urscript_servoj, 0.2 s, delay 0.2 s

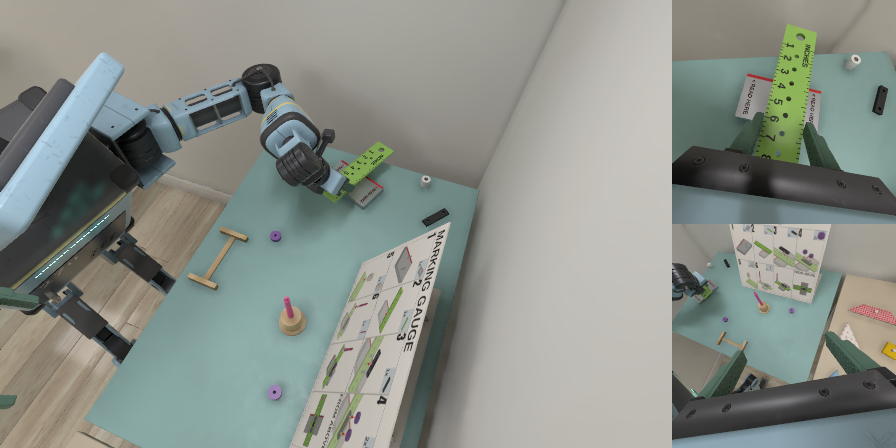R joints 145 40 -47 107 -76 103 34, 433 -144 381, 46 45 -77, 69 -72 0, 110. L joints 124 71 -83 113 -122 114 114, 486 499 74, 12 60 -79, 99 -16 3, 55. Torso joints 313. Base. Camera 831 -50 862, -30 46 -84, 84 55 0
servoj([2.5231, 0.6899, -0.8202, 1.8664, -1.3217, 1.7894, 0.5946]) # right
rq_move(0) # right
servoj([2.1609, 1.2394, -1.4535, 1.9775, -2.1298, 1.9906, 1.9881]) # left
rq_move(127) # left
set_torso([0.313])
set_base([0.000, 0.000, 0.0000])

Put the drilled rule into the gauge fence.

servoj([2.1547, 1.2460, -1.4573, 1.9744, -2.1386, 1.9895, 1.9853]) # left
rq_move(150) # left
set_base([0.000, 0.000, 0.0001])
